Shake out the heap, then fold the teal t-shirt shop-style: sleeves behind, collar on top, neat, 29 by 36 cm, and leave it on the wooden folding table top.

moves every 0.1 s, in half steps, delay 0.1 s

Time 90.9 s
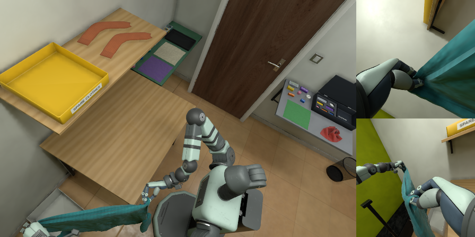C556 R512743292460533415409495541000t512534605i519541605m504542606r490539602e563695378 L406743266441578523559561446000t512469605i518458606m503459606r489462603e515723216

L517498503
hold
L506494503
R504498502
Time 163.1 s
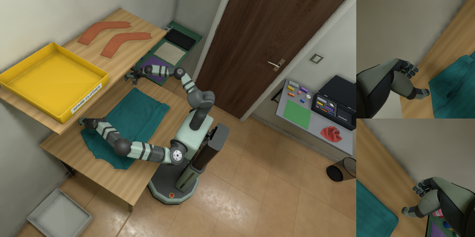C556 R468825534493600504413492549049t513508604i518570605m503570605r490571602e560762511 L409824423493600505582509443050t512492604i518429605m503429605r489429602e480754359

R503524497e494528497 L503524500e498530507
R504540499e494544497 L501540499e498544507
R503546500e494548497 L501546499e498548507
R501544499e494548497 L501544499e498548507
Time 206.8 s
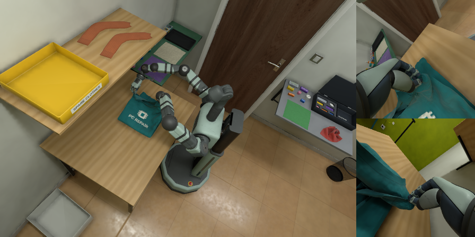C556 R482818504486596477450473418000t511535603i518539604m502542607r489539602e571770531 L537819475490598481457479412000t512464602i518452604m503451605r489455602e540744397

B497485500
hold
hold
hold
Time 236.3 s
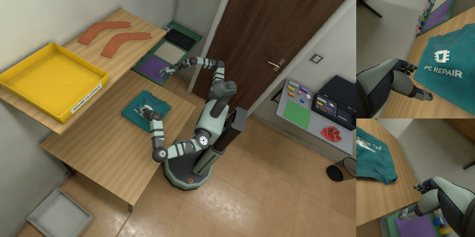C556 R538819554471596494405471486071t512498605i517580607m503583605r490582602e644776562 L504817452494600507545509411070t513500605i518420606m503416605r490417602e530776361

R464510487498476507500t500503500i500501499m500496500r500496500 L555506550493532495500t500500499i500500499m500503500r500502500
R464512487498476507500t500505501i500504499m500499500r500498500 L553504549493532495500t500498499i500503499m500505500r500504500
R462512486498476510500t500514501i500499500m500496500 L552506550493532495500t499499499i500502499m500505500r500504500
R465512486497476508500t500502500i500506498m500498500r500498500 L549510547493532498500t499499500i500501500m500501500
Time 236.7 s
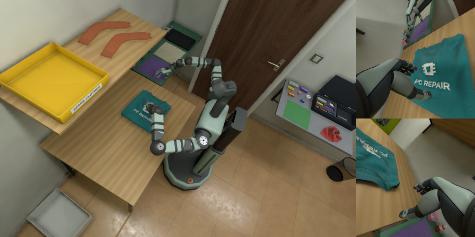C556 R530822552468594488411466469065t513501605i517578607m504578605r490578602e636773562 L515818462498600503523503403065t513498605i518421605m504420605r490420602e527774371

R469514488495476507500t500500499i500502498m500496500r500496500 L548512543490530501500t500493500i500504500m500502500r500504500e491494561
R471516486494478508500t500497499i501500498 L548514540489530502500t500498500i500503500r500501500e493494566
R471518486493480510500t500500499i501497498m500496500r500497500 L547516539486530502500t500498500i500504500m500505500r500503500e496494569
R474518486493478510500t500501500 L544518536486530505500t500496500i500503500m500502500
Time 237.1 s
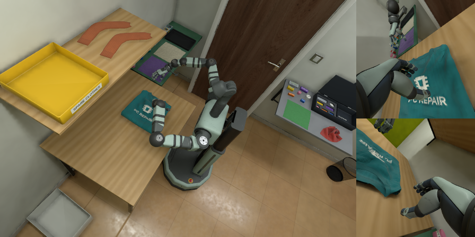C556 R522825549466592479420460455059t513505605i517579607m504575605r490575602e626774561 L525821472498600496500496400058t513494604i518425605m504423605r490425602e525772384

R474520486493478510500t500502500i500496499m500497500r500498500 L544520536486530505500t500499500r500501500
R474518486493478510500 L544520536486530505500t500499500i500502500m500503500r500502500
R475520485493480507500t500504500i500498500r499497500 L545518534486528505500t500496500i500503500m500502500r500502500
R475520485493480507500t500513499i500494500m500496499 L545518534487528504500t500499500i500502500m500501500r500501500
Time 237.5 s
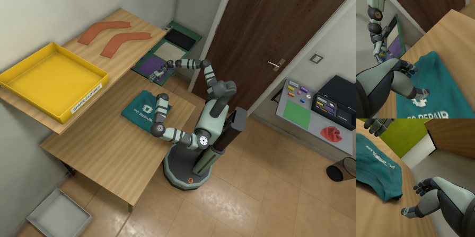C556 R516829546464588469431452445053t513507605i518573605m504572605r490573602e616779560 L534825480493599486479484404053t513493604i518428605m504425605r490427602e526769399

R474518483493478510500t500502500i500498500m500497500r500497500 L544518536487530504500t500499500i500502500m500503500r500503500
R472518485493478510500t500501500m500499500 L544520536486530505500t500497500i500503500m500502500r500502500
R472520485493480507500t500504500i500496500m500497500r500497500 L545520534486530505500t500492500i500505500m500503500r500503500e530498579
R474520486493480507500t500499500i500497500m500499500 L545520534487528504500t500499500i500501500
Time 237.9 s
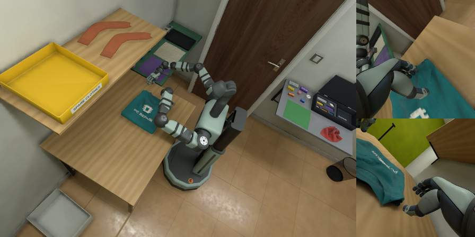C556 R510833543465584458444446438045t513512604i518570605m504569605r490570602e604788557 L543829488486596477459474413048t513491604i518430605m504429605r490430602e530767414

R475518485493478510500t500499500i500499500 L544518533487528504500t500498500i500502500r500502500
R479514486494482508500t500499500i500499500 L536514527490524504500t500503500i500499500m500503500
R486512488496488504500t500499500m500499500 L528510518491518503500
L515506508
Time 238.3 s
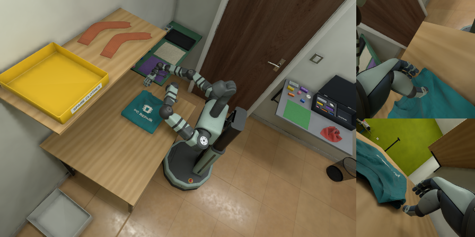C556 R505838541468580449457439433042t513512604i518568605m504567605r489567602e591801548 L552833495478593472444464426043t513487604i518433605m504430605r490432602e538766429

R500500494
R503496497
L500498497
Rt500501500i500499500r500499500
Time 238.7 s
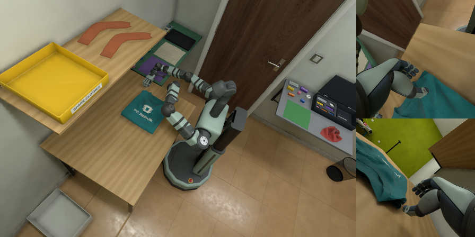C556 R504839540468579447458439433042t513512604i518567605m504567605r489567602e588803545 L553834496477593471441463428044t513489604i518432605m504433605r490432602e540766432

R503502494497500503500 L500502497
R503508492494500505500i500498500m500498500 L502508496500500503500
R502514487491500508500t500503500i500498500m500499500r500498500 L503514494498500504500
R501516486488500508500t500508499i500495499m500498499r500497500 L506516495497502503500
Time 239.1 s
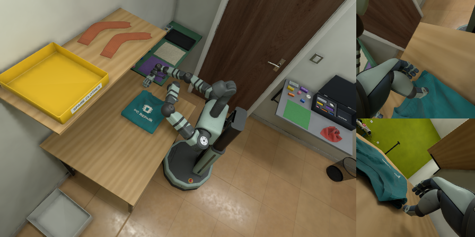C556 R503840540466576445460436435040t513513604i518565606m504566605r489567602e588805544 L553835496475592471442462428044t513489604i518432605m504433605r490432602e540766432

R501514483490500507500t500501500i500499500m499500500 L504516496497500503500
R498512480491500505500t500505500i500496500m500498500 L502516496497500503500
R495506477t500497500i500501500 L502516496
R492502474t500498500i500501500m500499500 L502514496
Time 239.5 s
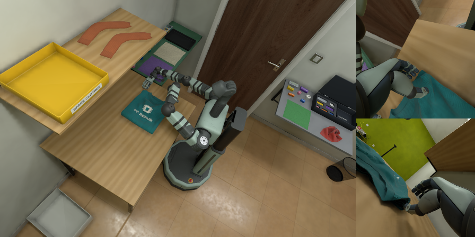C556 R502843537463571440463429440033t513518604i518562605m503564605r489564602e586811541 L554839496474591469442459430044t513489604i518432605m504433605r490432602e540767433

R492496474 L502514496
R492496474 L503514497499500501500
R494498476 L503514497
R492498474 L503514497
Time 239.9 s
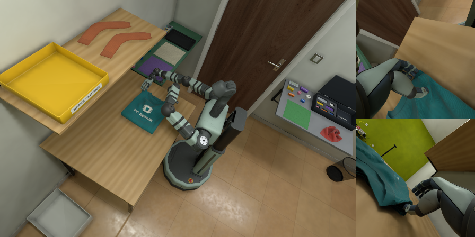C556 R500844532463571440463429440036t512515604i518564605m503564605r489564602e585811540 L554842496473591468442458430044t513489604i518432605m504433605r490432602e540769434

R494496479 L500512497
R495496483 L500508497
R500498489
L502500496
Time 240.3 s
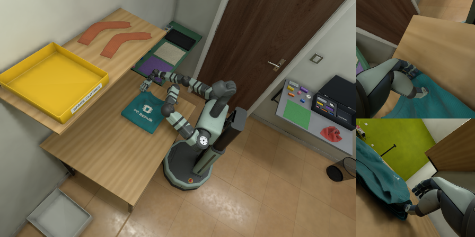C556 R498844529463571440463429440036t512515604i518564605m503564605r489564602e585811540 L554845496473591468442458430044t513489604i518432605m504433605r490432602e540770435

hold
hold
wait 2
R504496496
R506496495
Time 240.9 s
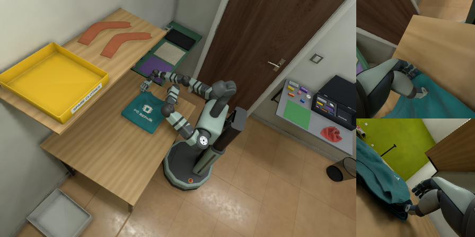C556 R498844529463571440463429440036t512515604i518564605m503564605r489564602e585811540 L554845495473591468442458430044t513489604i518432605m504433605r490432602e540770434

hold
hold
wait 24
Rt500502500i500498500m500498500r500498500 Lt500498500i500503500m500502500r500503500
R504500496t500503500m500499500r500495500 Lt500496500i500502500m500501500r500506500
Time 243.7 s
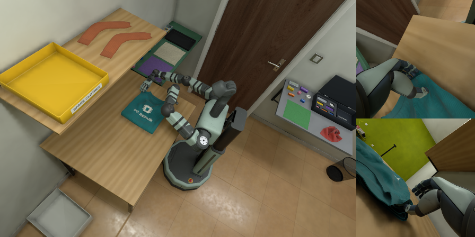C556 R498843528463571440463429440036t512515604i518564605m503564605r489564602e585810541 L554845495473591468442458430044t513489604i518432605m504433605r490432602e540770434

Rt501510499i500494499m500498500r500495500 L502500496t501489499i500506500m500503500
R503500497t500502500i500498500m500498500r500499500 Lt500498500i500502500r500502500
R503500497t500503500i500496500m500496500r500497500 L499500496t500497500i500504500m500505500r500503500
Rt500502500i500497500m500496500r500496500 L499500496t499498500i500505500m500505500r500505500
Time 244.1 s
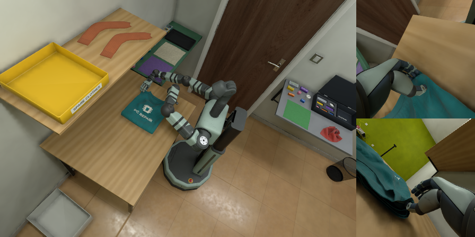C556 R498844529463571440463429440027t513521604i518559605m503561605r489560602e585811540 L554845495473591468442458430034t513483604i518437605m504435605r490437603e540770434

R506500497t500503500i500496500m500496500 Lm500505500r500506500
R506500497t500503500i500496500m500496500r500496500 L502500496t500496500i500504500m500505500r500506500
R504502499t500503500i500496500m500496500r500497500 Lt500497500i500504500m500505500
Rt500503500i500496500m500496500r500496500 Lt500497500i500504500m500505500r500505500
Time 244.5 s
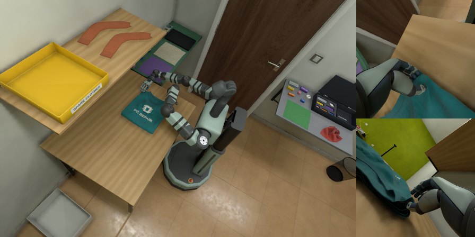C556 R498845529463571440463429440019t513523604i518554605m503556605r489554602e585811540 L554845495473591468442458430024t513479604i518442605m504442605r490444603e539771434

R504500496t500503500i500496500m500496500r500496500 L500500494t500497500i500504500m500505500r500504500
Rt500503500i500496500m500496500r500496500 Lt500495500i500504500m500505500r500505500
R504500496t500503500i500496500m500496500r500496500 Li500504500m500505500r500504500
Rt500503500i500496500m500496500r500496500 Lt500496500i500505500m500505500r500505500
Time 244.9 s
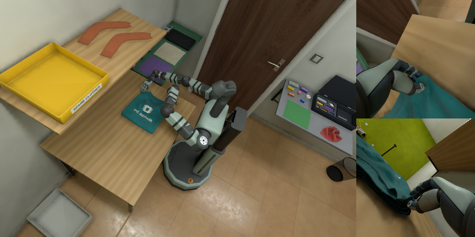C556 R498845529463571440463429440012t513526604i518550605m503552605r489550602e585812540 L553845495473591468442458430016t513476604i518447605m504448605r490449603e539771434

R504500496t500503500i500496500m500495500r500496500 L500500497t500496500i500505500m500505500r500506499
R503500497t500504500i500495500m500495500r500496500 Lt500496500i500505500m500505500r500506499
Ri500495500m500495500r500495500 Lt500496500i500505500m500505500r500506500
Rt499504500i500495500m500495500r500495500 L502498496t500495500i500506500m500506500r500505500
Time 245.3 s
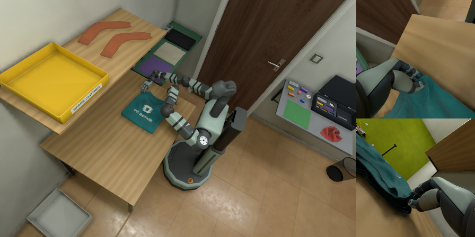C556 R498846529463571440463429440004t513530604i518546605m503546605r489546602e585812539 L553846495473591468442458430008t513472605i518452606m504453606r490455602e539771434

Rt499504500i500495499m500495500r500495500 Lt500495500i500506500m500506500r500505500
Rt500505500i500494498m500495500r500495500 Lt500494500i500507499m500506499r500504500
Rt500506499m500494499 Lt500493499i500507498m500506499
Ri499497499m500497499 L500500497t500492499
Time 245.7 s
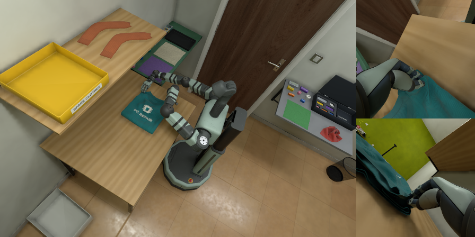C556 R498846529463571440463429440000t512530605i518542605m503542606r489540602e584812539 L553845494473591468442458430001t513471606i518456606m504458606r490461602e539771433

Rt502516495i498492497m501495497 Lt501487496i499507498m500505498
Rt503523491i498487495m501493496 Lt502478492i498512495m500507496
Rt503525489i499486493m501492495 Lt502472488i498516493m501509495
Ri499485493
hold
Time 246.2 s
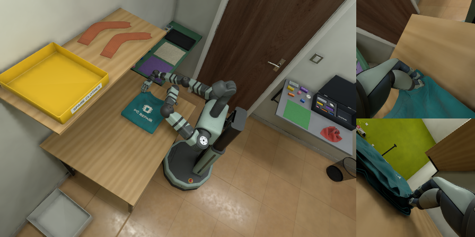C556 R498846529463571440463429440000t511531605i516543606m503542606r489538602e584812539 L553846494473591468442458430000t512471606i517458605m504459607r490461603e539771433

hold
hold
Ri498486494
hold
hold
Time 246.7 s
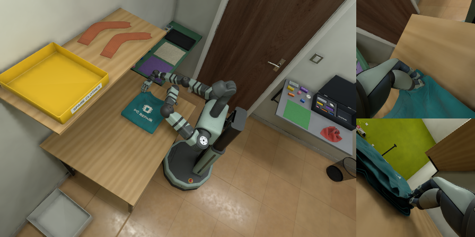C556 R498846529463571440463429440000t512532605i518542605m502542606r489538602e584812539 L553846494473591468442458430000t513471606i517458605m506459607r490461603e539771433

hold
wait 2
R504490496 L503492497e501504504
R504480496 L503482497499498501500e503498503
R504470496 L501472499499496501500
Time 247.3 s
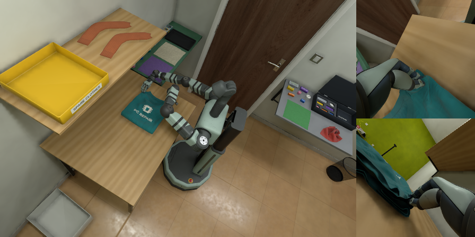C556 R498845529463571440463429440000t511531605i516542605m502542606r489538602e585812539 L553845494473591468442458430000t513471606i517458605m506459607r490461603e539771433

R506464497 L501466499500494500500
R506460497 L501464499
R503460497 L500462497500496500500e513464496
R503462497 L501462499500494500500
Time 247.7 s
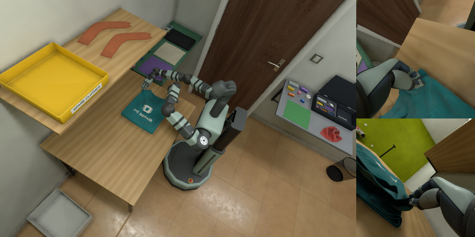C556 R499838529463571440463429440000t511531605i516542605m502542606r489538602e587807543 L553838495474591467445458428000t513471606i517458605m506459607r490461603e540768433

R504462496 L503464497500494500500
R503466497 L503470497500496500500
R503478497 L500478497
R503488497
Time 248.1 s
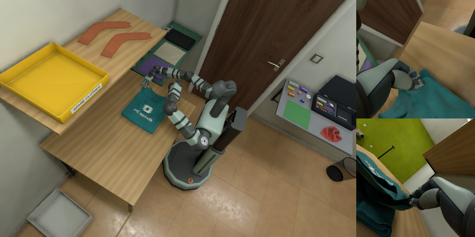C556 R499831529463571440463429440000t511531605i516542605m502542606r489538602e589803546 L553831495475591465447457426000t513471606i517458605m506459607r490461603e542761432

L501496499
hold
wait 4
R503488497 L503490497499498501500
R503478497503500500500 L503482497
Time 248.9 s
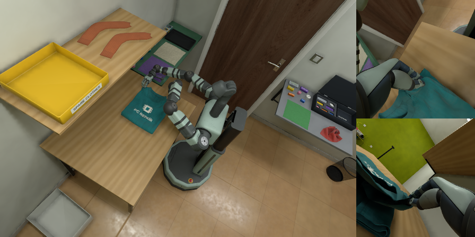C556 R499830530463571440463429440000t511531605i516542605m502542606r489538602e589802546 L553830495475590465447457427000t513471606i517458605m506459607r490461603e543760432

R503468500 L504470499497498503500e521472505
R503460500503500497500 L506462500496498504500e529466508
R503456500503500497500 L504458502496496504500e531468510
R503456500504500499500 L504460502496496504500e532470508
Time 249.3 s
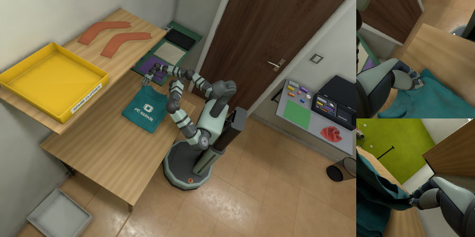C556 R499825530464572441463430439000t511531605i516542605m502542606r489538602e590798548 L554825495474589463449455427000t513471606i517458605m506459607r490461603e547755433

R501456501 L503460500496498504500e535468508
R501458499503500497500 L504462499496498504500e534474510
R501466499 L504468499e528482510
R501474499 L503476497497498500500e521490508
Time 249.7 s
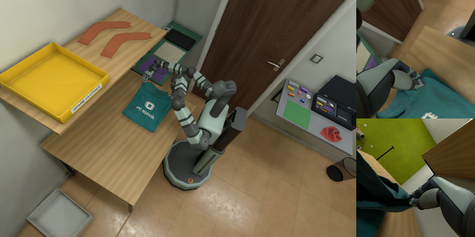C556 R499816531465574442462432437000t511531605i516542605m502542606r489538602e591792549 L554816496473587460452451427000t513471606i517458605m506459607r490461603e553749435

R503484497 L501486499
hold
R503498497
L502500496
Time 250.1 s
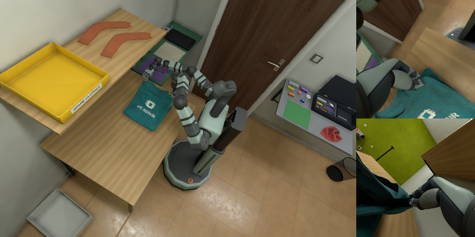C556 R499813531465574442461433437000t511531605i516542605m502542606r489538602e591790549 L554813496473587458453450427000t513471606i517458605m506459607r490461603e556747435

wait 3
L502500496
hold
L502498496
hold
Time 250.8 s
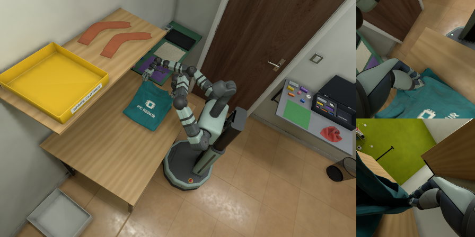C556 R499813531465574442461433437000t511531605i516542605m502542606r489538602e591790549 L554813496473587458453450427000t513471606i517458605m506459607r490461603e556747435

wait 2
R503504500 L504506499501500501500
R504512502501502501500 L504512502
R506520503 L507520505503502500500
R507526507500502500500 L507524507504502499500
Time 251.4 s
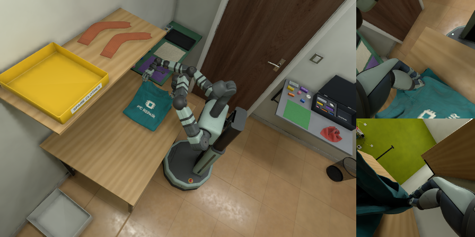C556 R499815532464574443461433437000t511531605i516542605m502542606r489538602e591791549 L555815496472587459453450427000t513471606i517458605m506459607r490461603e555748435

R507530507 L508528509504500499500
R507530507500502500500 L508528509506500500500
R508530506 L510528507506500500500
R510528507499502501500 L508528509504500499500
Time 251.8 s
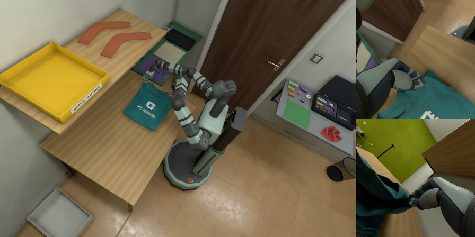C556 R500822534464574443460433438000t511531605i516542605m502542606r489538602e592794549 L556821499472588462452453426000t513471606i517458605m506459607r490461603e553751436

R510528507 L507530507503500500500
R508530509500502500500 L507530507503500500500
R507528505 L510530507503500500500
R507528505 L508530506503500500500
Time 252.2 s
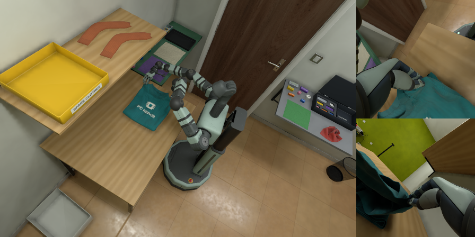C556 R501828537463573443460432439000t511531605i516542605m502542606r489538602e592799549 L558828501473589464452455425000t513471606i517458605m506459607r490461603e552755438

R508528506501502501500 L507530507
R508530506 L505530506503500500500
R508530503500502500500 L505532506503500503500
R507528502 L507530505
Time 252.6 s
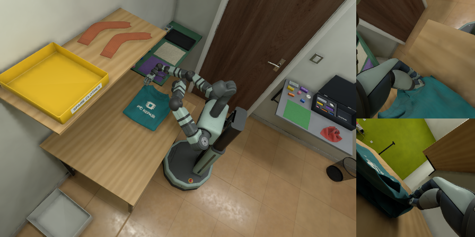C556 R503836539462573444459432439000t511531605i516542605m502542606r489538602e592804548 L559836504472590465452456424000t513471606i517458605m506459607r490461603e551759440

R507528502500502500500 L507530505
R506528503 L504530504501500501500e497528514
R506522503 L503524503
R506516500 L503518500
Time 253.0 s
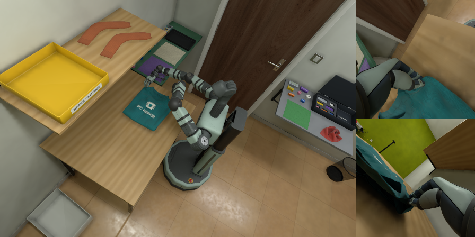C556 R503841540461573444459432440000t511531605i516542605m502542606r489538602e591807546 L560841505471589466452456424000t513471606i517458605m506459607r490461603e551763442

hold
L503502497
hold
hold
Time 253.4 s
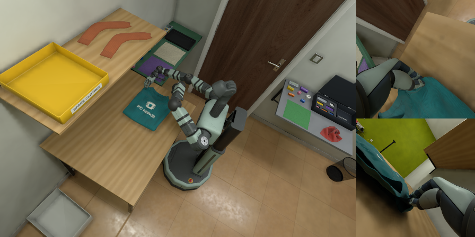C556 R504843540461573444459432440000t511531605i516542605m502542606r489538602e590809545 L560843505471589466453456424000t513471606i517458605m506459607r490461603e550764443

hold
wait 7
R506498495500502500500 L500500500
R509500495 L499500501
R510502496500502500500 L498504504
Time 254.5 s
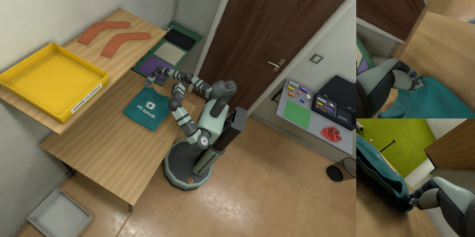C556 R504843540461573444458432440000t511531605i516542605m502542606r489538602e591808546 L560843506471589466453456424000t513471606i517458605m506459607r490461603e550765443

R512504495500504500500 L497506506501500499500
R512506495 L497508503
R510506496 L497508503501500501500
R507508496500502500500 L499510501
